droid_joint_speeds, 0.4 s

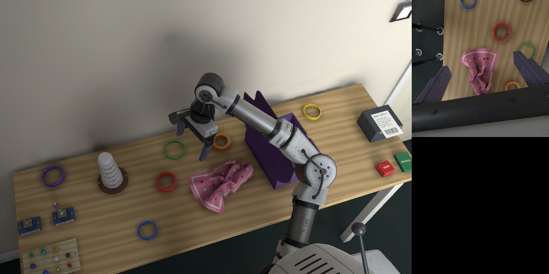R joints 42 117 -69 83 -49 104 -57, 704 106 326, -10 26 -96, 92 38 0, 101. Torso joints 556. Base. Camera 77 261 1359, 52 -17 -84, -28 -96 2

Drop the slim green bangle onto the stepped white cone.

[-0.19, -0.16, 0.07, -0.06, -0.32, -0.33, 1.08, 0.08, 0.003, 0.000, 0.000, 0.000]
